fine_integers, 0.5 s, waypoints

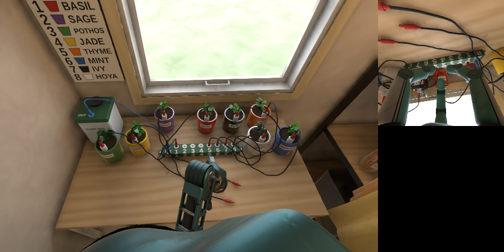R 280 -305 124, 51 -36 -78, 86 29 43, 28, tips 0 -22 153, 20 11 152, -19 11 152. Base. Head -40 52. Camera 88 -49 795, 47 -40 -78, -65 -76 0
28014,-30527,12426,15570,19133,579,2809,0,-2223,15252,1950,1126,15244,-1930,1114,15228,0,0,0,-7015,9003

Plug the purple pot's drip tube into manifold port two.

20748,-31543,13004,14602,24540,-4646,2880,0,-2220,15210,1964,1107,15209,-1997,1153,15250,0,0,2,-7000,9003
